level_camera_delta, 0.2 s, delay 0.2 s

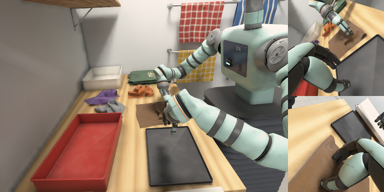R 104 450 765, 0 100 0, 12 0 -99, 44, tips 13 11 104, 17 67 105, 3 68 105. L 79 373 511, -4 98 17, 22 17 -96, 35, tips 13 -16 105, 18 -63 105, 3 -63 105. Base. Camera 1258, -2 43 90, 100 5 0

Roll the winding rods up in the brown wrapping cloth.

R514501502500500500499t500501500i500500500m500500500 L500500500500500500501t500501500m500499499 B500500500
